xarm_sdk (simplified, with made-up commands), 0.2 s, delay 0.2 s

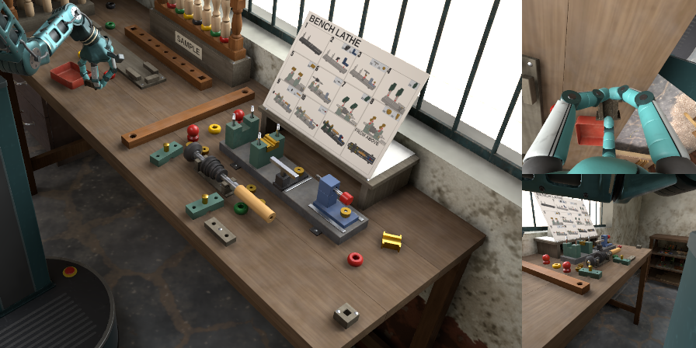R -132 424 76, 0 0 -100, -29 -96 0, 28, tips 0 -6 149, 6 3 150, -46 27 152. Base. Camera 1314 -432 1093, -51 58 -64, 71 70 7
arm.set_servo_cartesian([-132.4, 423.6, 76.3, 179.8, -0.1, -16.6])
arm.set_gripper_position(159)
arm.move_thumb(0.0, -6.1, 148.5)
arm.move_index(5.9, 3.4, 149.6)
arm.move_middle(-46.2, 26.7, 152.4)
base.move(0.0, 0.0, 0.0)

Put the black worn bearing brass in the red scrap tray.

arm.set_servo_cartesian([-132.2, 423.8, 77.0, 179.8, 0.0, -16.6])
arm.set_gripper_position(73)
arm.move_thumb(0.0, 11.1, 136.9)
arm.move_index(-19.9, -11.5, 127.7)
arm.move_middle(-9.3, 4.7, 140.5)
base.move(-109.8, 2.2, -2.5)
